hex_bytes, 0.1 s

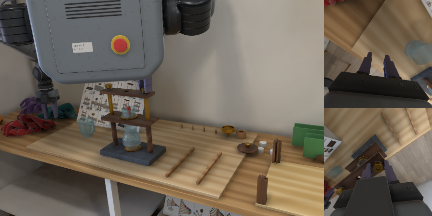R -84 301 1119, 1 100 0, 53 0 -85, 37. L -560 468 1352, 0 100 0, 100 0 1, 35. Base. Camera 611, -2 33 95, 100 7 0

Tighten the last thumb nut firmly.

7F67F77FC80A80B7B6C3A8008008008008008009F5800800800
